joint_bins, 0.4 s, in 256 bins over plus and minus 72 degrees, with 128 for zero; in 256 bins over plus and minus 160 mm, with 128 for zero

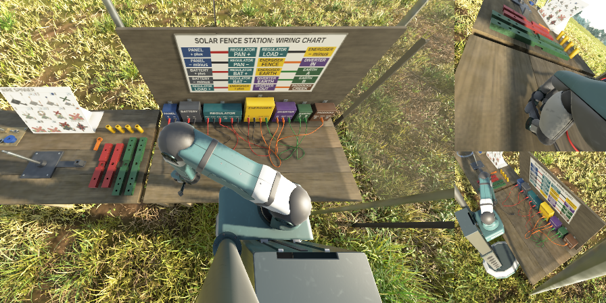R joints -66 63 115 -36 14, 237 454 11, -12 8 -99, 57 82 0, 0, tips 12 44 104, 20 45 106, 6 45 63. Torso joints 786. Base. Head 0 64. Camera 2 173 896, 44 0 -90, 0 -100 0

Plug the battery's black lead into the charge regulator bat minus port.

128 128 127 129 128 0 127 121 132 127 136 132 128 128 129 128 128 128 128 128 128
